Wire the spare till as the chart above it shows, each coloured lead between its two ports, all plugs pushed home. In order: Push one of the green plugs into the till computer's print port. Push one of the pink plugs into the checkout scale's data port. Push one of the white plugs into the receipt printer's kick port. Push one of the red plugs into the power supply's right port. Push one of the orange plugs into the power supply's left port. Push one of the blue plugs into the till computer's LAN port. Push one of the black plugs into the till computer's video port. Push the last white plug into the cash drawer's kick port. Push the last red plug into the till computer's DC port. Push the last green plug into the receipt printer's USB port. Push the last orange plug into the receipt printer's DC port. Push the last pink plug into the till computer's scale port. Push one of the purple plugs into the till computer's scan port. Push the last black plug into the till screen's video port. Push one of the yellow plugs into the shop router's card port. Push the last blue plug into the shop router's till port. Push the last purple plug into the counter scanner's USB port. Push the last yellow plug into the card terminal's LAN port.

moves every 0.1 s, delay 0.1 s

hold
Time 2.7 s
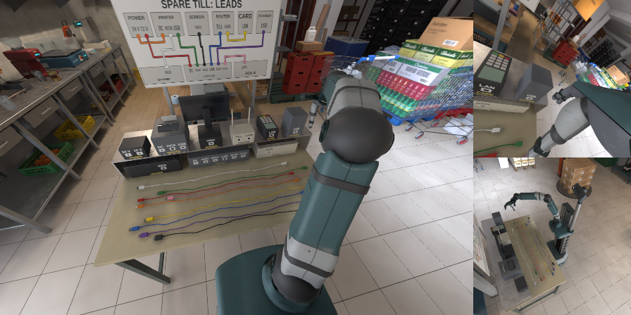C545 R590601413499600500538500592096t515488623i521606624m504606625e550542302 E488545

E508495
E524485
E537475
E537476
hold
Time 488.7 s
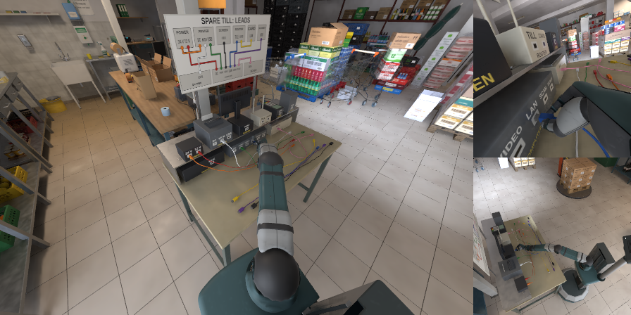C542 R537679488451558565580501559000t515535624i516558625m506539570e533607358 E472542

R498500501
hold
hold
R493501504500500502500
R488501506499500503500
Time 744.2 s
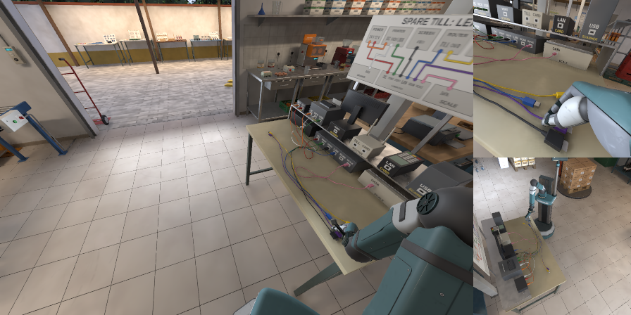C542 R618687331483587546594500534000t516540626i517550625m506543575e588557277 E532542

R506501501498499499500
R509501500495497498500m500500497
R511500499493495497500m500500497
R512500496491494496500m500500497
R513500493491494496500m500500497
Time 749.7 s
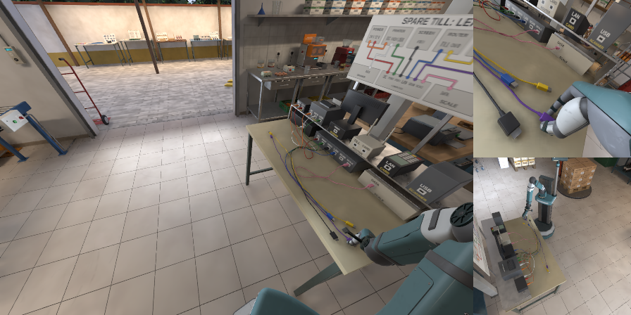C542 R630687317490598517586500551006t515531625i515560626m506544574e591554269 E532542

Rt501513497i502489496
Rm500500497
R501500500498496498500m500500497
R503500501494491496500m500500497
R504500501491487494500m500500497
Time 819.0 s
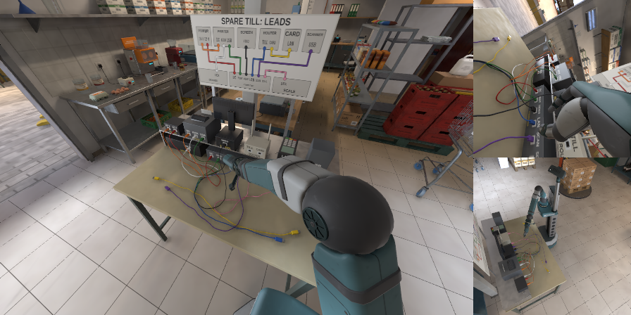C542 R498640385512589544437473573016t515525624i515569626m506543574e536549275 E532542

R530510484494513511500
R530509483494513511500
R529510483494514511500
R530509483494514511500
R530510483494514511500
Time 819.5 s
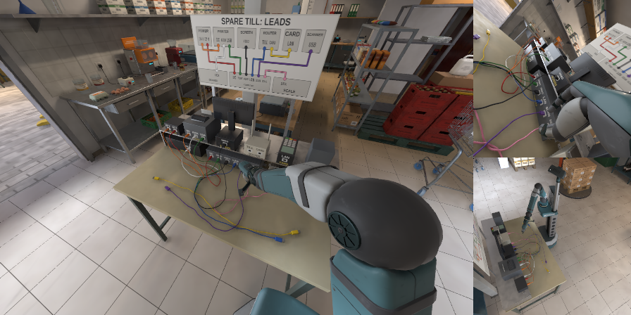C542 R512646375502595531463471589016t515525624i515569626m506543574e541545271 E532542

R530509483495514510500
R530510483495514510500
R530510483496514510500
R530510483496515510500
R530510482496515510500
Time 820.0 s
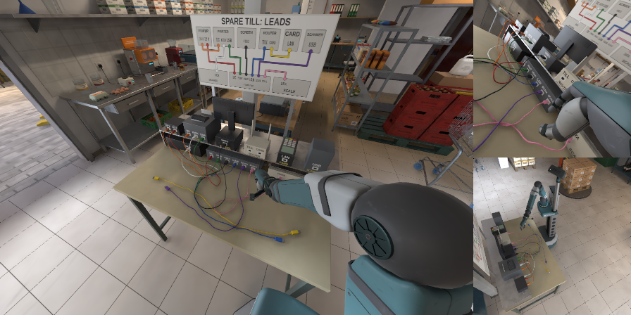C542 R527651365490596524493475597016t515525624i515569626m506543574e546542267 E532542

R530510482496515510500
R530510482496515510500
R530510482497515510500
R530510482497515509500
R530511482497515509500
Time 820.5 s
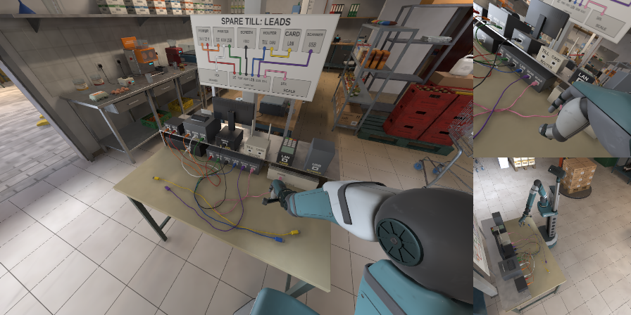C542 R541656355478595523525483595016t515525624i515569626m506543574e551541264 E532542

R530511482497516509500
R530510482498516509500
R530510481498516509500
R529510482498515508500
R526509484499513507500
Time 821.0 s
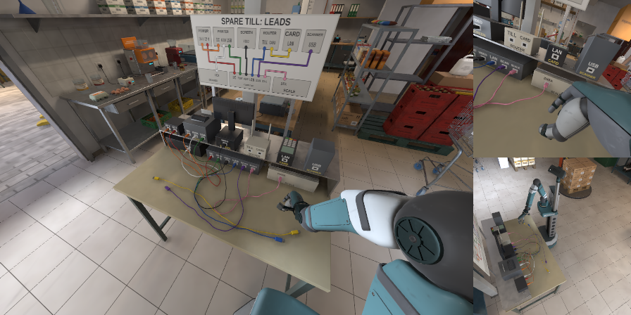C542 R556662346469591527553493585016t515525624i515569626m506543574e555540263 E532542

R521507487499511506500
R513504492499507503500
hold
hold
hold
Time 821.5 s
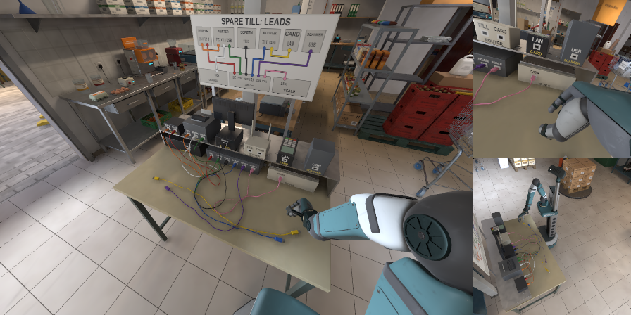C542 R563664341466589530564498577016t515525624i515569626m506543574e558540262 E532542

hold
B494500494
B483500484
B470501472
B459501462
R501499499 B450502454
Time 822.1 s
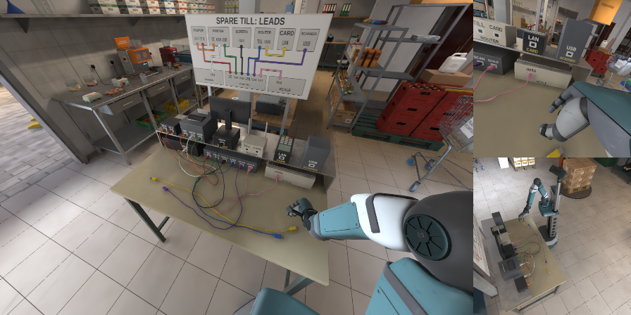C542 R563664341466589530564498577016t515525624i515569626m506543574e558540262 E532542

B443503447
B437503442
B435504441
B434504439
B436504442
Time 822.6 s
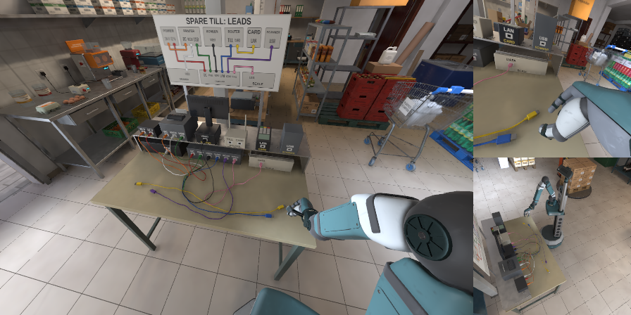C542 R563664342467589530564498577016t515525624i515569626m506543574e558540263 E532542

B442503448
B449502454
B458502462
R500501501 B468501471
B480501483
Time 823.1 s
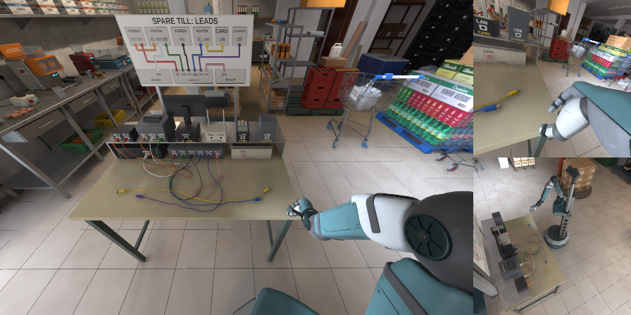C542 R563664342467589530564498577016t515525624i515569626m506543574e558540263 E532542

R500501501500500500500 B493501492
B506500492
B518500482
B530500468
B540499456
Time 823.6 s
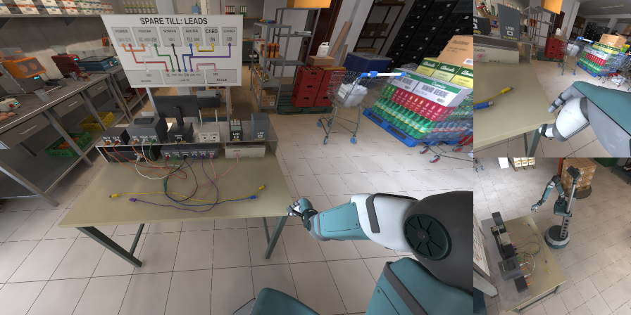C542 R563664342467589531564498577016t515525624i515569626m506543574e558540263 E532542

B549498445
R501500501 B557497438
B563496434
R502501501 B566496431
B567496430
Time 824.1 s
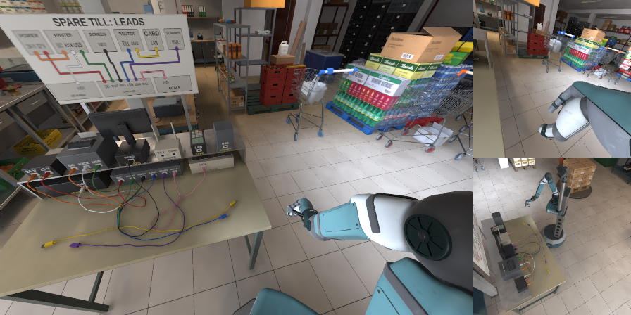C542 R563664342467589530564498577016t515525624i515569626m506543574e558540262 E532542

B566496431
B562496434
B557496441
B550497449
R500499499 B541498459
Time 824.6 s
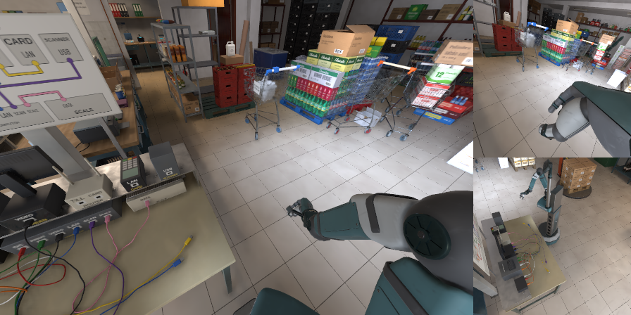C542 R563664341467589530564498577016t515525624i515569626m506543574e558540262 E532542

R499499499 B530498470
B519499481
hold
R499499499 B502499504
B501499512
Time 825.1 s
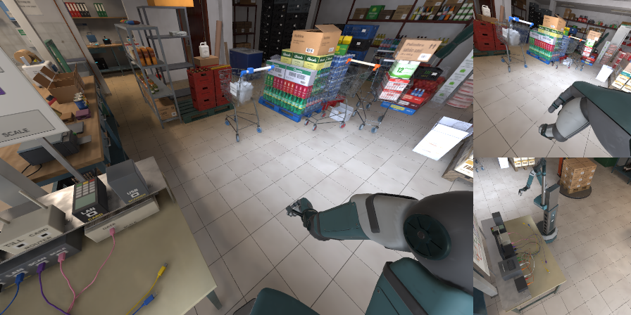C542 R563664341466589530564498577016t515525624i515569626m506543574e557540262 E532542

R500500500 B502499520
B504499527
B505499534
R499500500 B506499541
B506500548
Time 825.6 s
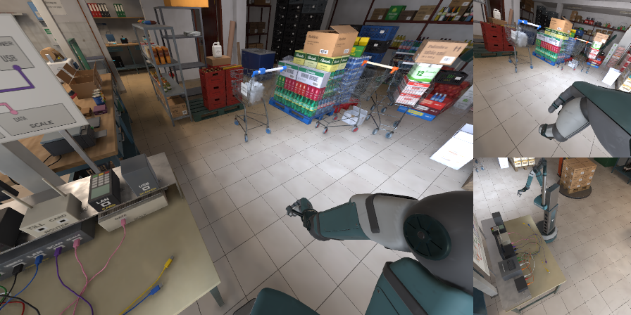C542 R563664342466589530564498577016t515525624i515569626m506543574e558540263 E532542

B508500554
B509500560
R500500500500500500500 B509500565
B510500570
B511500575
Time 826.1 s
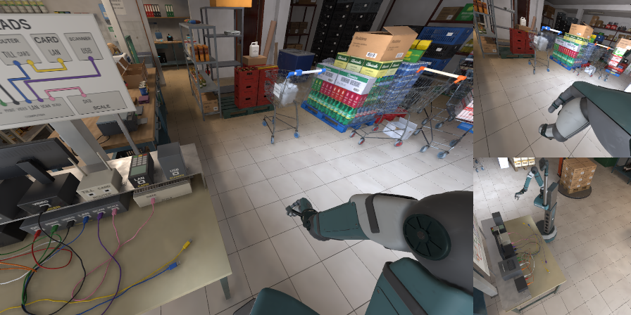C542 R562664342466589530564498577016t515525624i515569626m506543574e558540262 E532542

B512500579
R500500501 B512500583
R499500500 B512500586
B512500588
B513500588
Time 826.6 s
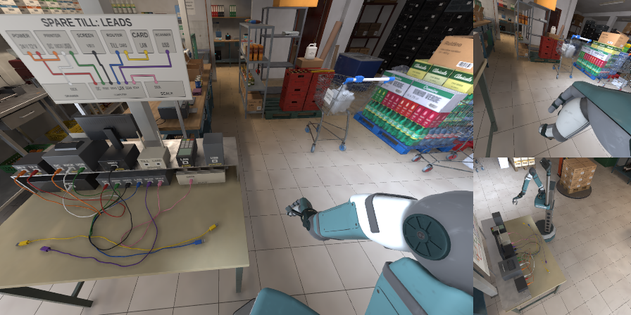C542 R562664342466589530564498577016t515525624i515569626m506543574e558540262 E532542

B513500589
B513501590
B513501589
B512501587
B512500584
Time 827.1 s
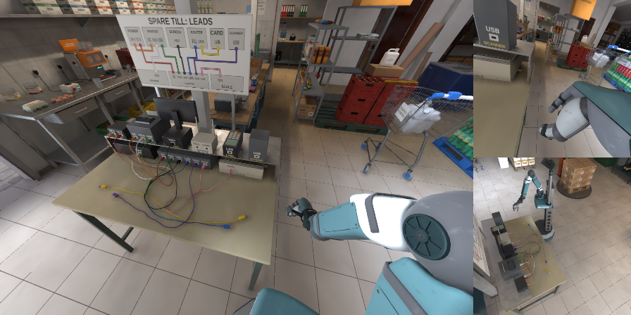C542 R562664342466589530564498577016t515525624i515569626m506543574e558540263 E532542

B512500580
B512500577
B511500574
B510500569
B509500563
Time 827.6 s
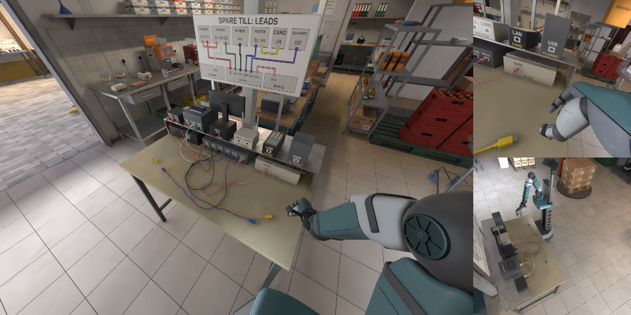C542 R562664342466589530564498577016t515525624i515569626m506543574e558540262 E532542

B508500556
R501500500 B507500550
B507500543
B506500535
B504500528
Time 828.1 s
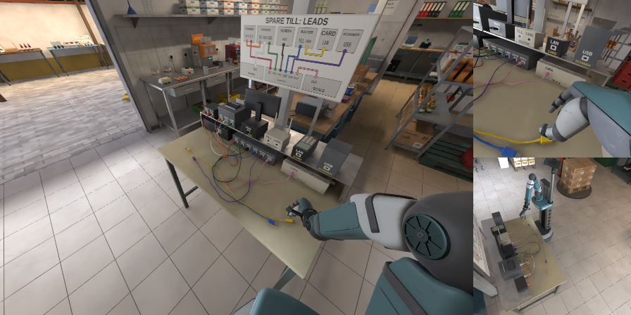C542 R562664342466589530564498577016t515525624i515569626m506543574e558540263 E532542

B503500520
R500499499 B502500511
R501500500
R501500500
hold
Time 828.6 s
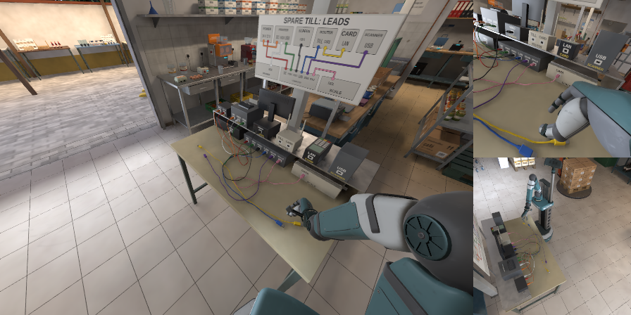C542 R563664341466589530564498577016t515525624i515569626m506543574e558540262 E532542

hold
R501500500500499499500 B500500500
R504499500498495495500
R508499499496491490500
R510499499494489488500
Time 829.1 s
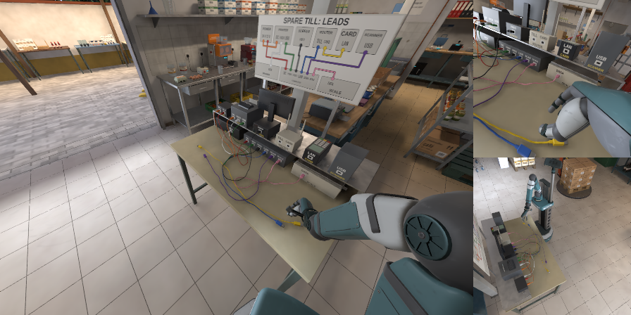C542 R563664341469591528562497579016t515525624i515569626m506543574e558540262 E532542

R511499499494489488500
R511499499495489488500
R510499499495488488500
R510500500494488489500
R510500499494488489500
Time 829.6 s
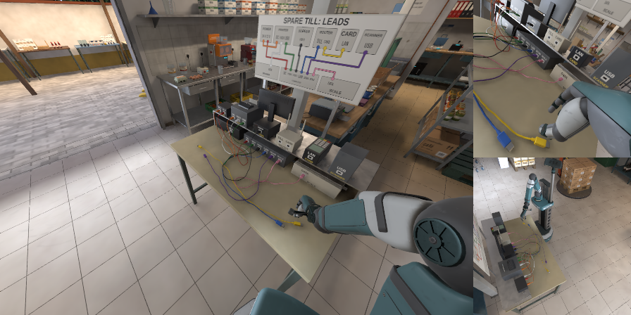C542 R569664340485598514543494590016t515525624i515569626m506543574e559540260 E532542

R511500499494488489500
R511499499494488489500
R510500498494487490500
R510500499494488490500
R507500499496492494500
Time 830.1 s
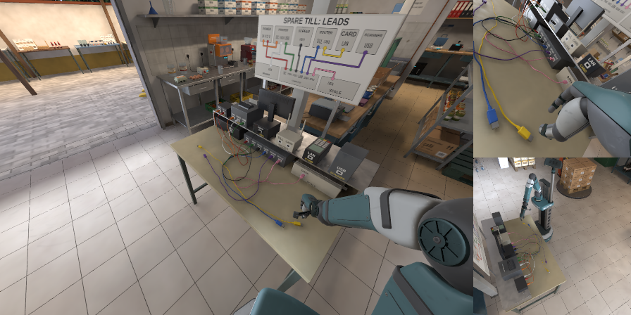C542 R575664339503600501520498598016t515525624i515569626m506543574e560540260 E532542

hold
hold
hold
hold
R500505500501502501500
R499510499501503502500
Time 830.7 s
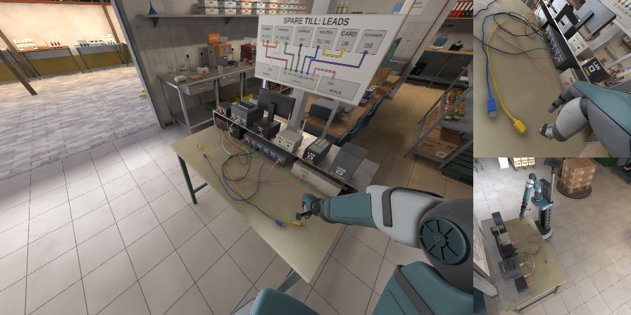C542 R577664339508600498513501599016t515525624i515569626m506543574e560540260 E532542

R498516498501504503500
R498520498501505504500
R498525497501506505500
R498529497501507505500
R497529497502507505500
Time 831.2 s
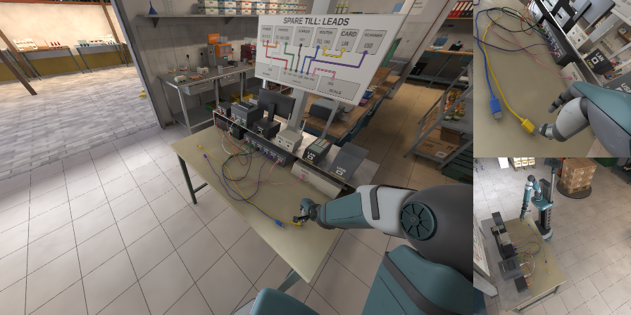C542 R576673338502600499521500598016t515525624i515569626m506543574e562543268 E532542

R498525497502507505500
R498519498501505504500
R499515498501504503500
R499512499501503502500
R499509499500502502500
